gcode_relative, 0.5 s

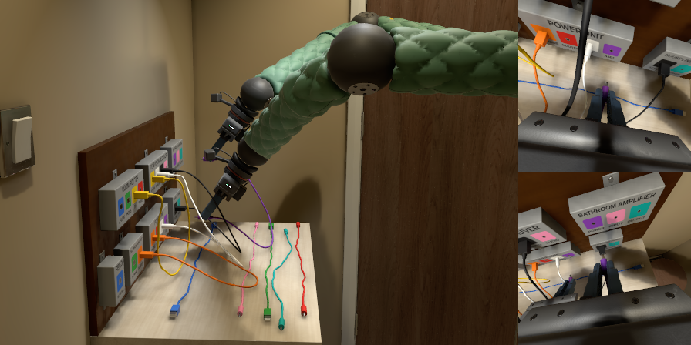R 949 -254 1035, 60 -3 -80, -4 -100 0, 10. L 947 -122 910, 60 -1 -80, -1 -100 0, 10. Base. Camera 759 1258 1300, 4 -98 -20, -100 -4 0

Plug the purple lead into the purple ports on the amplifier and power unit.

T1 G91 G1 X39.2 Y1.9 Z-0.3 A0.0 B0.2 C0.6 S0.0
T2 G91 G1 X42.1 Y-0.2 Z-7.0 A0.2 B-0.2 C-0.8 S0.0
